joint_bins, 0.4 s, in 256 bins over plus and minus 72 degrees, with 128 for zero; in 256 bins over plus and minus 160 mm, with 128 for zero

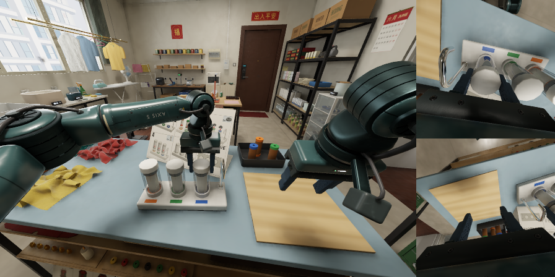R joints 124 64 -87 139 -75 99 -93, 319 -227 204, 34 -7 -94, 20 98 0, 63. L joints 104 8 -91 78 -77 94 -118, 474 -19 138, 0 0 -100, 13 99 0, 55. Torso joints 295. Base. Head -5 28. Camera 120 -8 431, 88 -8 -46, -9 -100 0

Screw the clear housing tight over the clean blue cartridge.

128 128 128 128 128 128 128 146 128 128 128 128 128 128 129 153 128 128 128 128 128 128
